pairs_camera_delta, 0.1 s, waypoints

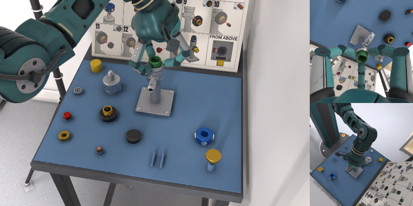R 2 -86 735, 1 67 74, -99 -12 12, 38, tips 0 -26 136, 24 14 136, -25 14 136. Base. Camera 613, -1 -67 -74

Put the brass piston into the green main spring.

position x=+1 y=-8 z=-10 rotation rx=+0.1 ry=+0.4 rz=+0.2 grip=+3 thumb thumb_x=+0 thumb_y=-3 thumb_z=+1 index index_x=+1 index_y=+1 index_z=+1 middle middle_x=+0 middle_y=+1 middle_z=+1 | base forward=+0 left=+0 turn_left=+0.0
